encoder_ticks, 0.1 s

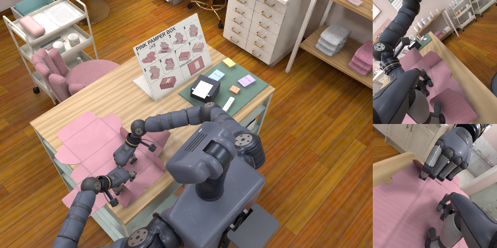R joints 59 28 -82 80 92 -51 -50, 508 -23 839, 1 1 -100, 0 100 1, 25, tips 16 19 106, 16 74 107, 6 43 74, -10 40 67, -21 39 60. L joints 48 43 -72 105 89 -48 -45, 422 46 879, 0 -17 -98, -1 98 -17, 26, tips 17 -18 106, 17 -75 107, 6 -44 74, -10 -40 66, -21 -39 60. Torso joints 752. Base. Camera -181 371 2233, 39 -44 -81, -72 -69 3
2716,2363,1119,2963,3092,1470,1484,25,16,19,106,16,74,107,6,43,74,-10,40,67,-21,39,60,2593,2537,1226,3241,3062,1507,1541,26,17,-18,106,17,-75,107,6,-44,74,-10,-40,66,-21,-39,60,752,0,0,2048

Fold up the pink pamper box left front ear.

2705,2349,1113,2932,3093,1472,1465,33,14,17,108,14,86,113,6,43,74,-10,40,67,-21,39,59,2589,2510,1213,3213,3052,1519,1537,26,17,-19,106,17,-75,107,7,-44,74,-10,-40,66,-21,-39,59,751,0,0,2048
